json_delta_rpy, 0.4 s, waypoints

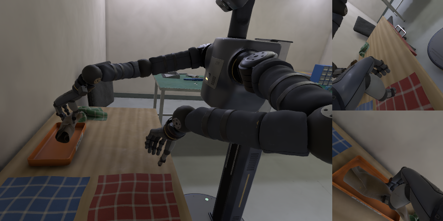R 702 -17 914, 0 -10 -99, 100 4 0, 8, tips 14 26 124, 22 49 125, 3 47 126, -12 51 120, -28 49 109. L 351 197 883, 26 1 -97, -7 100 -1, 44, tips 15 -17 124, 21 -76 125, 4 -76 125, -13 -76 122, -28 -79 109. Base. Camera 460 771 1279, -19 -91 -36, -98 17 9

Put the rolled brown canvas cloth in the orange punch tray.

{"right": {"position": {"x": 31.4, "y": -2.1, "z": -10.6}, "rotation": {"roll": 0.0, "pitch": -0.3, "yaw": 0.0}, "grip": 0.00, "thumb": {"thumb_x": 3.8, "thumb_y": 25.0, "thumb_z": -7.4}, "index": {"index_x": -2.7, "index_y": -14.8, "index_z": -6.5}, "middle": {"middle_x": 1.3, "middle_y": -6.5, "middle_z": -3.7}, "ring": {"ring_x": 0.1, "ring_y": -0.7, "ring_z": -0.5}, "little": {"little_x": 0.2, "little_y": 0.5, "little_z": -0.1}}, "left": {"position": {"x": -0.6, "y": -0.1, "z": 0.2}, "thumb": {"thumb_x": 0.1, "thumb_y": -0.1, "thumb_z": 0.0}, "index": {"index_x": 0.0, "index_y": -0.1, "index_z": 0.0}, "middle": {"middle_x": 0.0, "middle_y": -0.1, "middle_z": 0.0}, "ring": {"ring_x": 0.0, "ring_y": -0.1, "ring_z": 0.0}, "little": {"little_x": -0.2, "little_y": 0.6, "little_z": -0.3}}, "base": {"forward": -0.1, "left": 0.0, "turn_left": 0.0}}
